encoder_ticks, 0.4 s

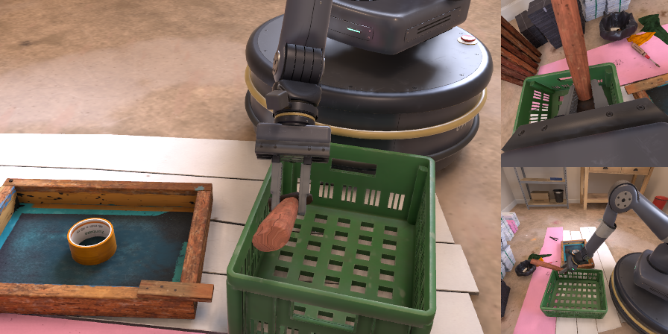R joints -26 70 85 -27 -24 16, 583 303 253, 56 49 -67, 65 -76 -1, 28. Torso joints 10. Camera 1054 729 769, -55 -60 -58, -74 68 0
1751,2847,3017,1740,1769,2230,28,10

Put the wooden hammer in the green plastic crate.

1689,2833,3094,1769,1873,1987,0,10
